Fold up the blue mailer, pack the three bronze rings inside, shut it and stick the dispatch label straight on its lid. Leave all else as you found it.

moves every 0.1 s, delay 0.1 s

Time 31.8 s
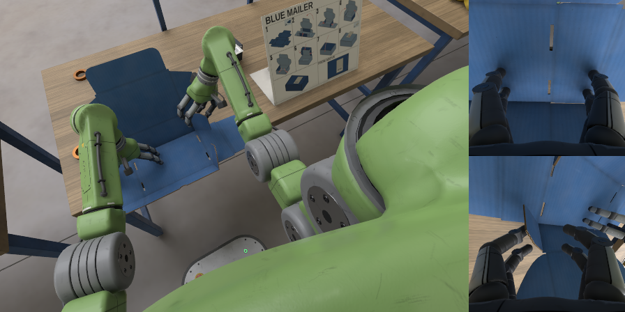C562 R466649363471595486429469437053t518465646i518534646m482534646r482466646e517608305 L421666328500600501412500453126t518574647i518426647m482426647r482574647e441607254

R472499489500513491500
R470501494498509497500 Lm500502501
R470504498498507499500r500504500
R472508501498505500500
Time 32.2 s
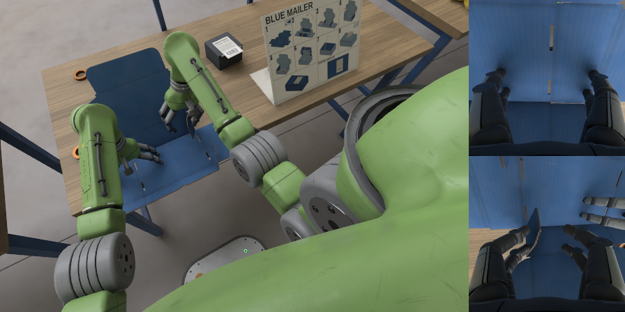C562 R455648359481598490416478451052t518466646i518534646m482534646r482462647e510605305 L421666328500600501412500453126t518574647i518426647m482426647r482574647e441607254

R476511503r500506499
R483510504r500505499
R490507504500500501500r500505499
Rr500503500
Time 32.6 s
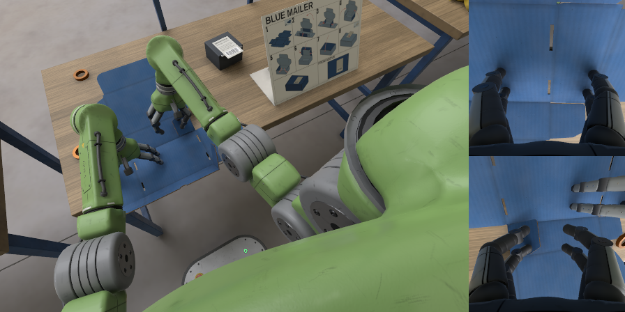C562 R447652360481597489414478454052t518466646i518534646m482534646r482466646e506605308 L421666328500600501412500453126t518574647i518426646m482426647r482574647e442607254

Lr500498501
hold
hold
Rr500500501
hold
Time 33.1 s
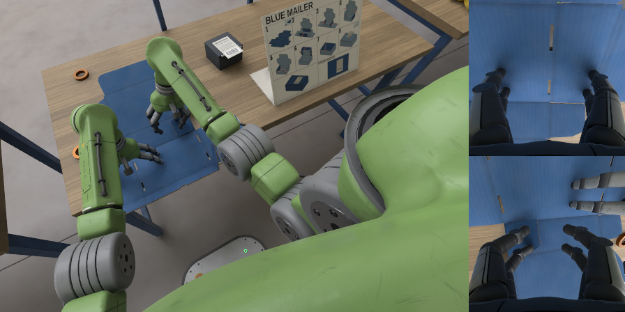C562 R447652360480597489414477454052t518466646i518534646m482534646r482468646e506605308 L421666328500600501412500453126t518574647i518426646m482426647r482574647e441607254

R499502500r500499500 Lt499492503
Rr500499500
hold
Rr500499500
Rr500498500
R501500500 Lm500502500
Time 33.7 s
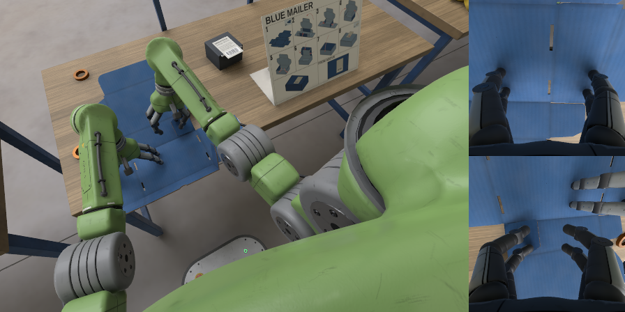C562 R447652360480597489414477454052t518466646i518534646m482534646r482468647e506605308 L421666328500600501412500453126t518574647i518426647m482426647r482574647e441607254

R511494498500499500500r500498500e507504496 Lr500498501e501506496
R522488497501498500500e513503492 Lt499492502
R530489499501495500500e516501492 Le501509497
R533494502501492500500e517501493
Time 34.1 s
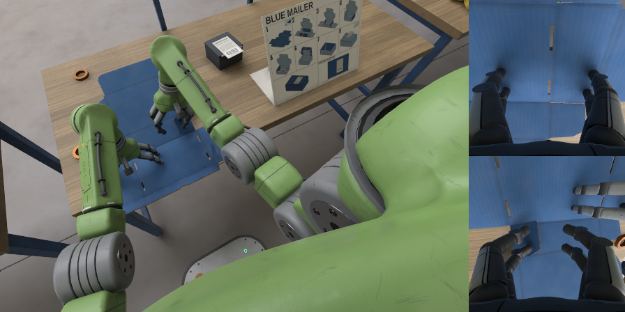C562 R453649359480597490415477452052t518466646i518534646m482534646r482465647e511607305 L421667328500600500411500454126t519574646i518426647m482426646r482574647e441607254

R531500508500489504500e517505498 Li500511504m500502501
R525497512499487508500r500501500e516503503
R515481509499491506500e508492508
R510464504498497503500 Lt498492503
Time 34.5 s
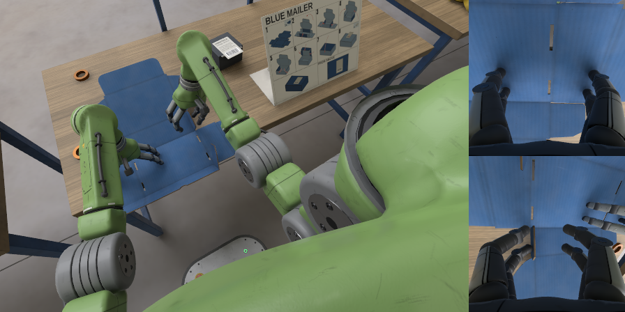C562 R465647361474596487425471440052t518466646i518534646m482534646r482466647e517607306 L421666328500600501411500454126t519575646i518426647m482426646r482574647e441607254

R525476499491501508500 Lm500501501
R549502495483503516500 Lt498491503
R564517492480505520500
R566520490481507521500 Lt499491503m500502501
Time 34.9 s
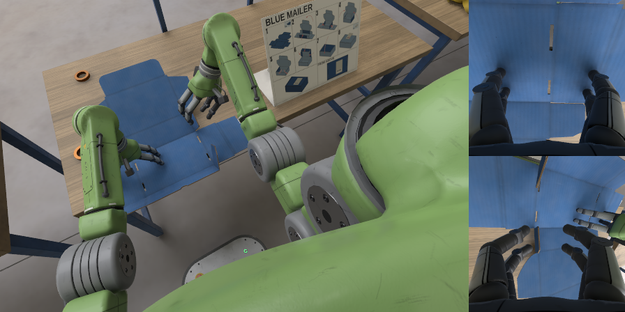C562 R475641360463590477429456444052t518466646i518534646m482534646r482466647e524603306 L421667328500600501412500453126t518574646i518426647m482426646r482574647e442608254

R564522489483509522500
R564524489486511523500
R562526490489513525500 Lt499491504
R560531490492515526500
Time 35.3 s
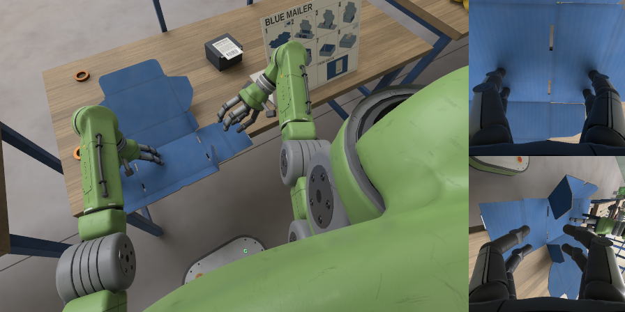C562 R501648355434566465443425466052t518466646i518534646m482534646r482466647e538605301 L421667328500600501411500453126t518574646i518426647m482426647r482574647e441608254

R552541487494516525500 Lm500501501
R542551482496516524500
R522560473497514521500
R502565468496511518500
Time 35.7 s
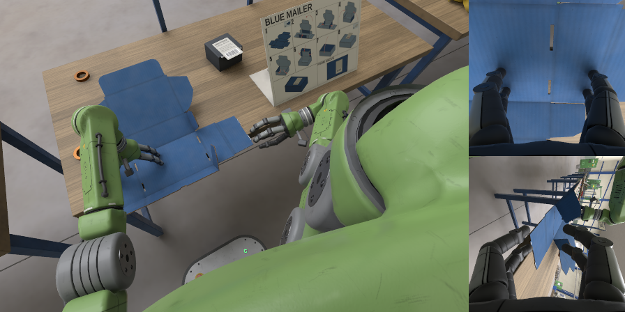C562 R523663350408533478470406483052t518466646i518534646m482534646r482466647e550612299 L421667328500600501411500453126t518574647i518426647m482426647r482574647e441608254

R482562475494506514500 Lt499491503
R471552488492503511500
R472529509492501506500e499521519 Le501506496
R479506523493499501500 Lt499492503m500501500
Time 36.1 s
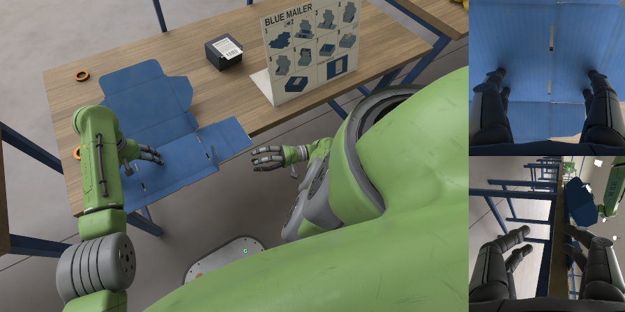C562 R518686340401509487492401493052t518466646i518534646m482534646r482466647e553627300 L421667328500600501412500453126t518574647i518426647m482426647r482574647e441608254

R490486522496498498500 Le501512497
R497473511498498497500
R498464502500498496500 Lt499492502i500510503
R495458499501498496500
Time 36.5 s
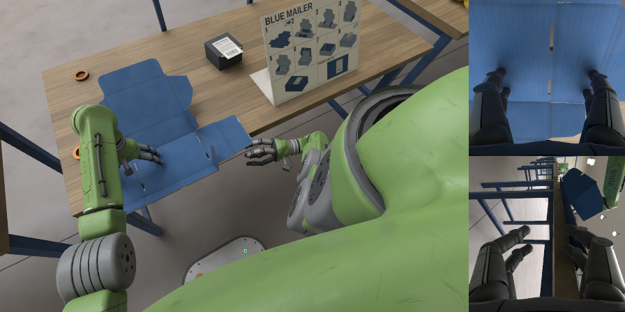C562 R514681347402508484492400499052t518466646i518534646m482534646r482466647e551624303 L421667327500600500411500453126t518575647i518426647m482426647r482574647e441608253

R487456498501495496500e487481482 Le502509496
R480459498500492496500
R473464498501490496500
R468471497501489497500m500502501
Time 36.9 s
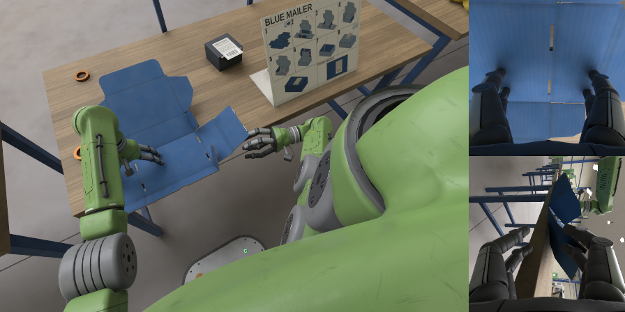C562 R509664346404515477485401497052t518466646i518534646m482533646r482466647e546616297 L421668328500600501411500453126t518575646i518426646m482426647r482574647e441609254

R466479496500489499500 Li500510504
R467486495499490501500 Lt499492503
R468490492499491502500
R468491490499493503500e489503496 Lm500501500
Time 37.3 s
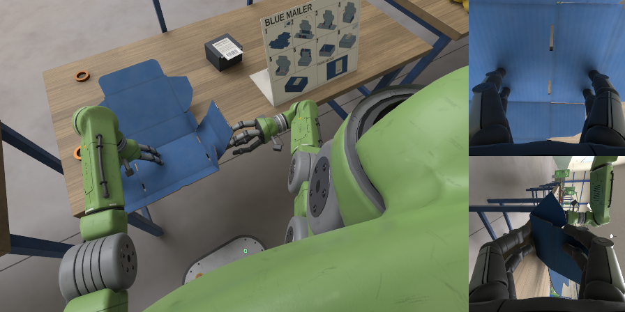C562 R496656343409516463485401494054t518466646i518536646m482534647r482466647e541613299 L420668328500600501412500453126t518575646i518426647m482426647r482574647e441609254

R466490488498496502500 Lm500501500
R466488486498497501500i500497500 Lm500499500
R472487488500498498500 Lm500500501
R479490490502500495500m500501500 Lt499492503m500500501
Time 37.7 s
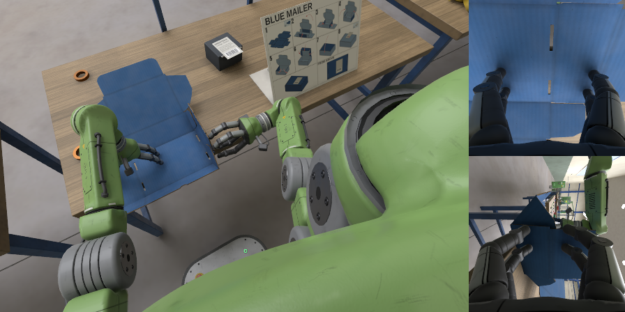C562 R485651338411514457488401494050t518466646i518532646m482533647r482466647e538613295 L420667328500600501412500453126t518575646i518426647m482426646r482574647e441609254

R483494491503501494500
R486498492502501495500i500501500
R498502500499500501500i500501500 Lm500501499
R513507510496500506500
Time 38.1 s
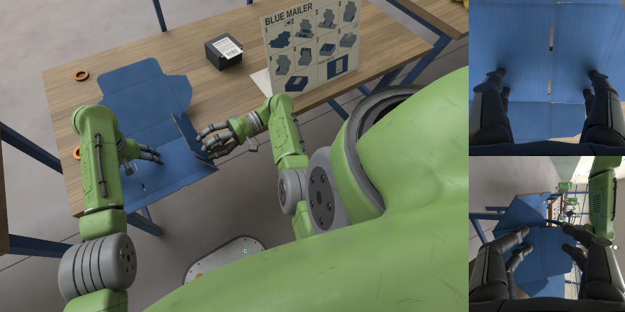C562 R478648334413522457480403490052t518465646i518533647m482534647r482466647e536613289 L420667328500600501412500453126t518575646i518426647m482426647r482574647e441609254

R530515520497503506500t500502501i500501500
R544521525499506502500t500500501 Li500510503
R552523523500510499500 Lt499492503
R552521517500513498500t500499500
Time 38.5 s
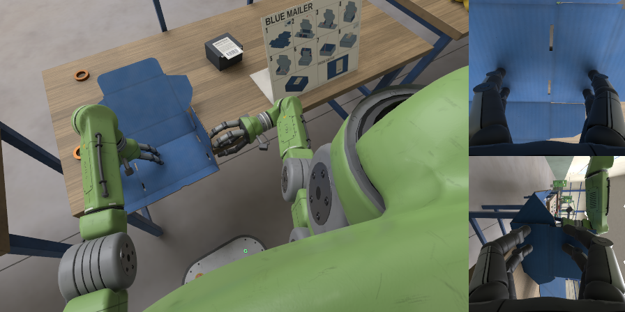C562 R490653341410515459486401493051t518467647i518534647m482534647r482466647e539613296 L421667328500600500412500453126t518574647i518426647m482426646r482574647e441609254

R539514511500510498500 Lm500501501
R523506507
R510501504
Lm500501501
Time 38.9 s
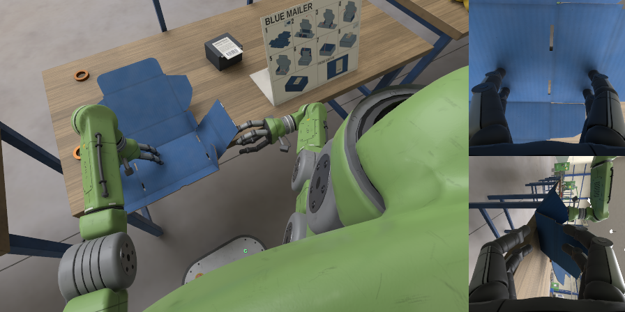C562 R507658346406517471484401495052t518466647i518534647m482534647r482466647e546613299 L421667328500600500412500453126t518574647i518426646m482426646r482574647e441609254

hold
Li500510504
R502498502502500498500t500498500i500503500m500502500r500498500
R519485511509500491500t500492500i500508500m500508500r500492500
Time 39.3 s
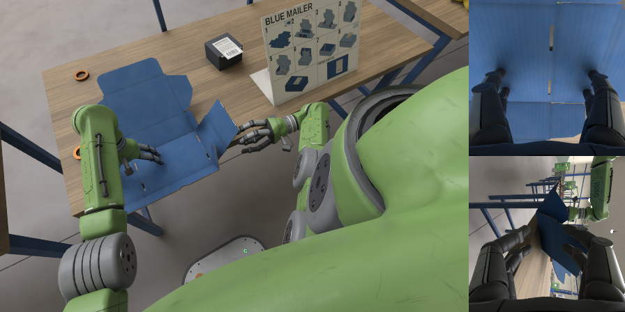C562 R508658346406518471483402494053t518466647i518534647m482534647r482466647e546612299 L421667328500600501412500453126t518574647i518426647m482426647r482574647e441609254

R534471520517500482500t500487500i500513500m500513500r500486500
R523464525528495479500t500483500i500517500m500517500r500483500
R499464524535488480500t500483500i500518500m500518500r500482500
R479468522536482482500t500487500i500514500m500514500r500486500
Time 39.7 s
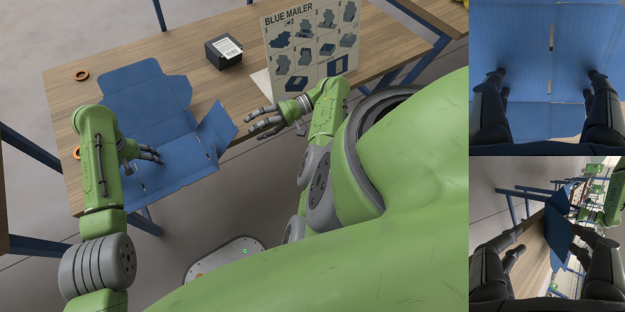C562 R517648354414546477463414466082t518450647i518549647m482549647r482451647e546606297 L420667328500600501412500453126t518575647i518426647m482426647r482574647e441609254

R470473519534479483500
R465474519532476482500t500497499m500504499 Lm500502501
R463472519531475481500
R459471516529474480500e477490513
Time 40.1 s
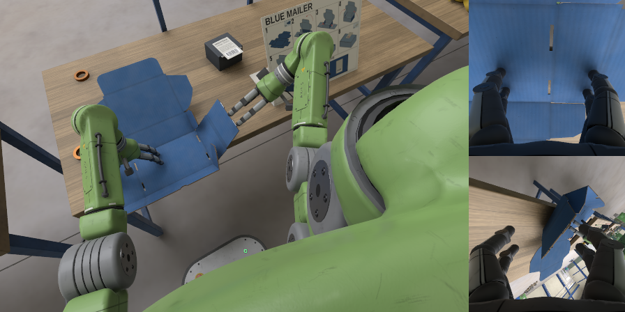C562 R504635363441579485465458416103t518440647i518559647m482560647r482440647e538607299 L421667328500600501412500453126t518574647i518426647m482426647r482574647e441609254

R454474508526473480500e473488508
R447483490523471482500e471492497
R443496472519470483500e472499484
R452511456512472486500
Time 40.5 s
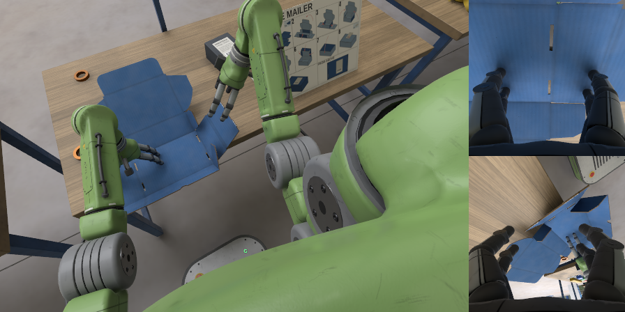C562 R485629361469595496498495400103t518440646i518559647m482560646r482440647e527603299 L421667328500600500412500453126t518574647i518426647m482426647r482574647e441609254

R465521448506474490500 Lr500497500
R478529444502476493500
R487531443499478497500 Lt499493502
R498530441496480505500 Lr500498501
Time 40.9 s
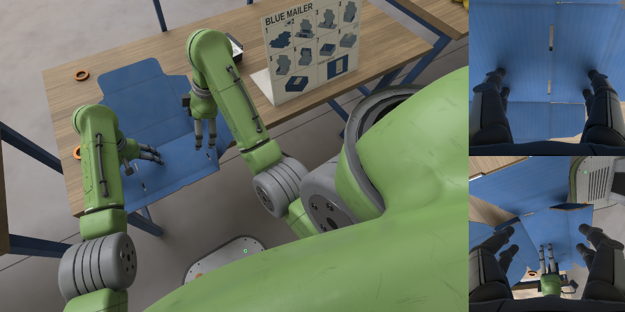C562 R475637341481598494529500404103t518440646i518559647m482560646r482440647e525608289 L421667328500600500412500453126t518574647i518426647m482426647r482573646e441609254

R505528445495483510500e529521458
R501533463499490503500e520517471 Le501503495
R492540485504496492500e504512490
R490538498504499491500 Li500511503
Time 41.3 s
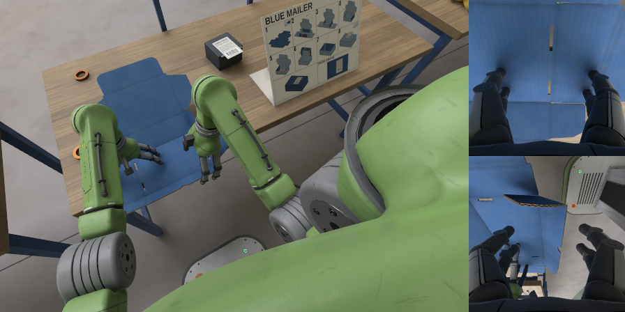C562 R474651322481598491547501412103t518440646i518559647m482560646r482440647e533617274 L420666328500600501412500453126t518575646i518426647m482426647r482574646e441607254

R494529503501500495500
R493515512498501495500 Lt499492503m500503500
R489504520496500492500 Lr500498502
R487501525495500489500e470478531 Le501508496
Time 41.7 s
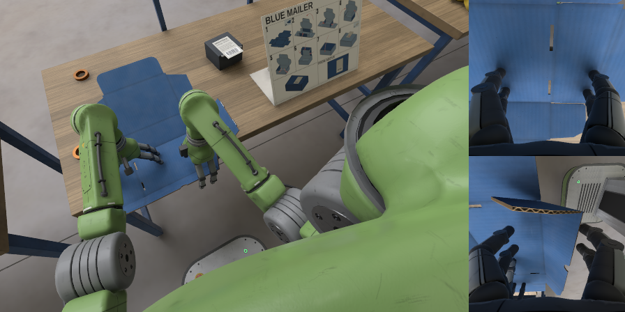C562 R472658325489599490547497412103t518440646i518559647m482560646r482440647e531619276 L421666328500600501412500453126t518575646i518426646m482426646r482574646e441607254

R488504523496500488500 Lm500502501
R493511513499499489500 Li500510504
R499517503500499491500e491498505 Lr500497501e501509496
R501518498499499494500m500499501e496501502
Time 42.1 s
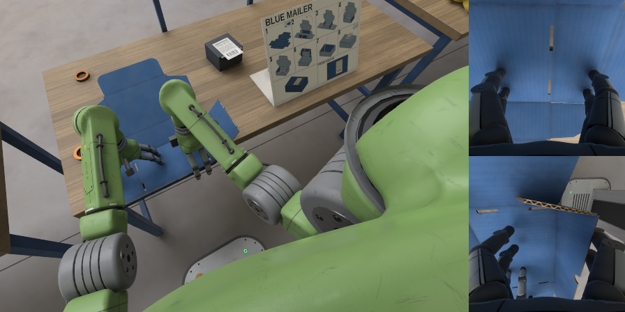C562 R470664331506599485547484413105t518440646i518561646m482561646r482440647e519613287 L421668328500600501412500453126t518575646i518426646m482426646r482574647e441609254

R500515500497500497500m500498501e496502503 Lr500497501
R500513500497500498500i500498500r500499500e498503503 Lm500502502
hold
Ri500498500r500497500 Lt500491504
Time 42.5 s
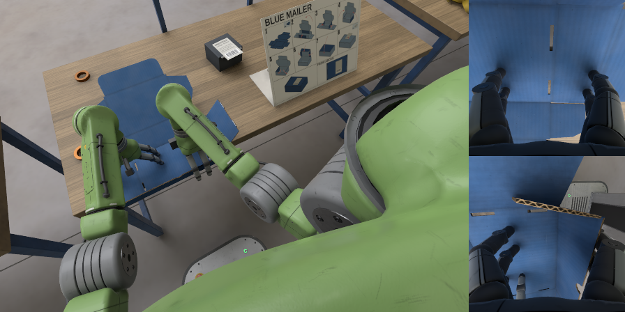C562 R469665332507599486547484413103t518441646i518560646m482561647r482442646e518613288 L421668328499600501412500453126t518574646i518426646m482426647r482574647e441610255

Lm500503501
Rt500499501r500496501 L501514497t500492502i500508502m500504500r500496500
R501513499 L501497497t500490501i500510501m500509500r500491500
R501514499r500495501 L501477495499498499500t500487500i500513500m500512500r500488500
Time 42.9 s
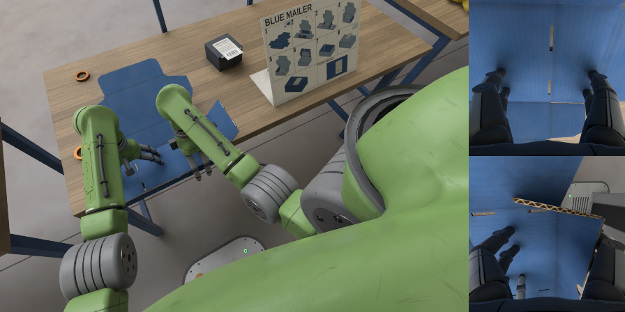C562 R469665332507599486547485413102t518441647i518559646m482560647r482443646e519613288 L421667328499600501412500453126t518574647i518427646m482427647r482573647e441609254

Rt500497500m500498500r500493500 L499464490499484498500t500490499i500511500m500511500r500488500e500488493
Rt500495500r500491500 L498463482499468497500t500494498i500509499m500510499r500489499e499492489
Ri500500501r500490500 L497470479500459498500t500495499i500510499m500511499r500489499e501499484
Rt500494499r500490499 L495474479502456499500t500495500i500511500m500511500r500489500e503503481
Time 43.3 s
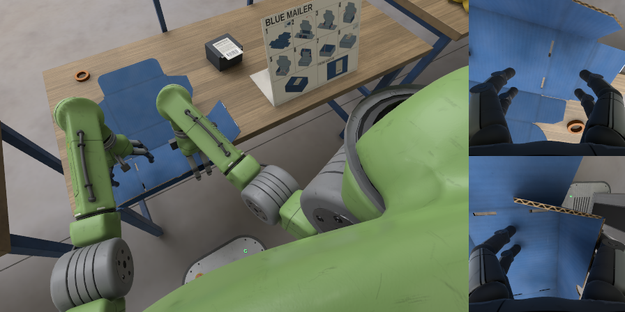C562 R469665332506599487547486413101t518443647i518559646m482559647r482444647e519614287 L421654322502600500429502430101t518559646i518443647m482442647r482557647e442606251

Ri500501500r500489499e496501505 L495477479505457501500t500494500i500512500m500512500r500487500e505509476
Rr500489499 L498479477507458503500t500492500i500512500m500513500r500487500
R501514498t501494499r500488499 L508484472507458504500t500491500i500512500m500512500r500488500
Rr500487499 L517488467507458503500t500491500i500511500m500511500r500495500
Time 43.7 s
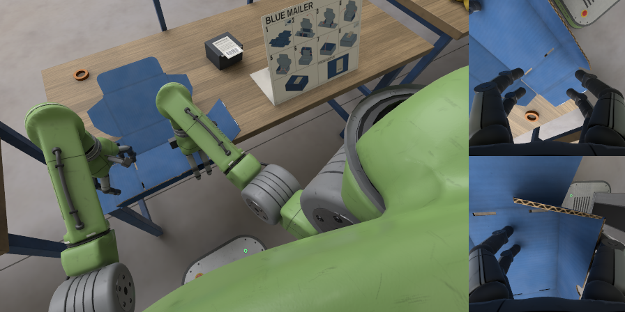C562 R470663332506599487547486413106t518438646i518560647m482559647r482444647e519612287 L420643312497600509481508402078t518551646i518457647m482457646r482542646e444607241

Rt500499500i500499500r500486499 L515494460507459500500t500491500i500505500m500505500r500495500
Rt500503500m500501500r500486498 L506501458506461496500t500491500i500504500m500505500r500496500
Rr500485498 L499517474504475496500t500490500r500496500
Rt500504501r500485498 L496532495501490498500t500494500i500511499m500511499r500490499
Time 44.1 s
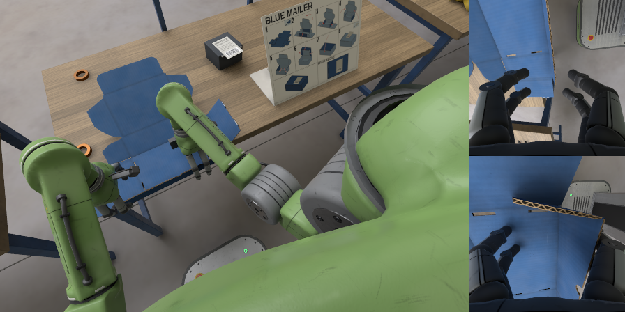C562 R469664333506599487547486413106t519438646i518560646m482560647r482443646e519612288 L424643296492598516537518409058t518538646i518465647m482465647r482535646e451610219

Rt499503501r500485498 L495536508t500482496i500529492m500528492r500472492
Rt499503501r500484498 L494529512t500499500i500501500m500501500r500499500
Rt499503501 L492518514t500502501i500491502m500491502r500508502
Rr500482497 L491507515500501500500r500516504
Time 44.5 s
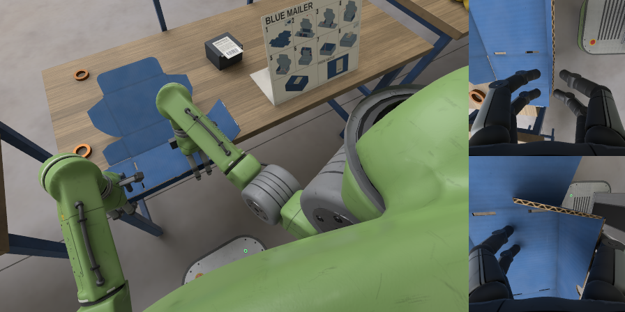C562 R469664332506599487547486413104t518440647i518560646m482560647r482443647e519612287 L422655299492598515539517409042t518532646i518474646m482474646r482527645e451615221

L493500515500509500500i500492501m500492501r500508501
Rt500503500r500481497 L496498514499518501500r500503500
L501497517498532502500
Rr500480496 L505496521497544503500r500499500
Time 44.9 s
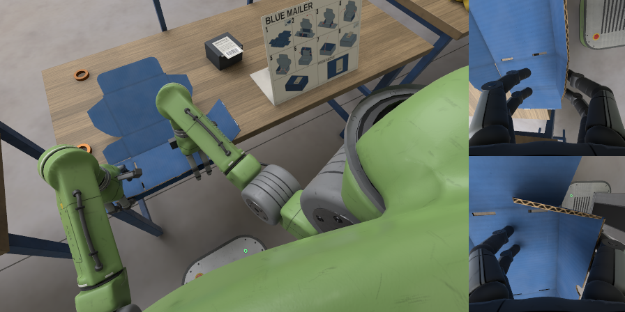C562 R469664332506599487547486413103t518441647i518560646m482560647r482443647e519613287 L421654305494599516515516402052t518534647i518466647m482466647r482536647e449615227

Rt500501500r500480496 L509495522497550503500
Rt500499500r500480496 L513495521498551502500
Rt500498500r500479496 L517495519499552501500r500497500
L520496518499550499500
